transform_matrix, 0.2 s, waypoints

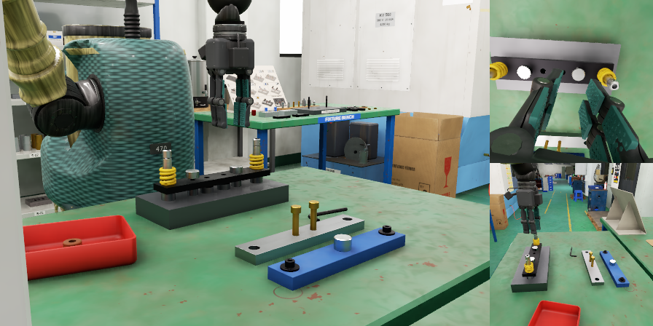R 579 -34 1024, 1 0 -100, 17 99 0, 34. Base. Camera 1378 -572 1125, -80 57 -19, 58 81 0
matrix: -0.986 0.168 0.009 0.579 0.168 0.986 -0.005 -0.034 -0.009 -0.003 -1.000 1.024; gripper: 0.034
base: 0.000 0.000 0.000

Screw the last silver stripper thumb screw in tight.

matrix: -0.969 -0.248 0.006 0.580 -0.248 0.969 -0.009 -0.043 -0.004 -0.010 -1.000 1.024
